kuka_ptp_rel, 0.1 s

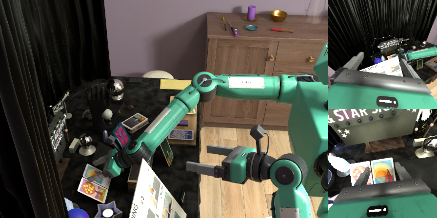R joints 92 2 -117 57 -140 47 91, 882 13 814, 85 -1 -52, 0 -100 1, 75. L joints 51 62 7 132 -104 80 10, 492 338 1215, 90 -38 -22, -43 -86 -28, 110. Torso joints 495. Base. Camera 532 1035 1857, 6 -81 -58, -100 -8 0

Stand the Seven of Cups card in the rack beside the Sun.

R: PTP_REL {A1 1.14, A2 0.84, A3 0.42, A4 1.59, A5 0.58, A6 0.72, A7 -0.44}
L: PTP_REL {A1 0.01, A2 0.02, A3 0.04, A4 0.05, A5 0.02, A6 0.02, A7 0.04}
